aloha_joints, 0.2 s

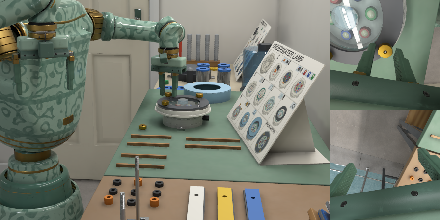R joints 124 83 -84 127 -127 143 -147, 358 -370 1038, -1 0 -100, 67 75 -1, 110. L joints 91 46 -75 120 129 -124 -154, 444 182 907, 0 0 -100, -100 1 0, 34. Torso joints 233. Base. Camera 1088 -1317 1319, -39 88 -28, 92 40 0
[1.581, 0.795, -1.308, 2.102, 2.250, -2.167, -2.690, 0.30, 2.172, 1.454, -1.468, 2.217, -2.211, 2.499, -2.568, 1.00, 0.233, 0.000, 0.000, 0.000]

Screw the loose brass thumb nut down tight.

[1.589, 0.794, -1.315, 2.092, 2.257, -2.160, -2.665, 0.35, 2.172, 1.453, -1.468, 2.218, -2.211, 2.499, -2.568, 1.00, 0.233, 0.000, 0.000, -0.001]
